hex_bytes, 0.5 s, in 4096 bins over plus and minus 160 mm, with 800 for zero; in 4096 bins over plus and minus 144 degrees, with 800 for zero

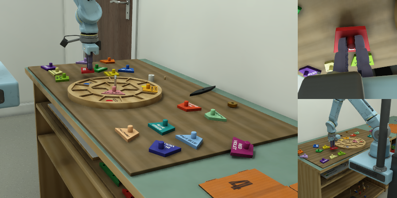R -216 308 1342, 0 100 0, 34 0 -94, 11. Base. Camera 1126, 1 31 95, 100 -4 0

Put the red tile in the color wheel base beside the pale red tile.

7E9C8F65D8018026CDFFF800800800
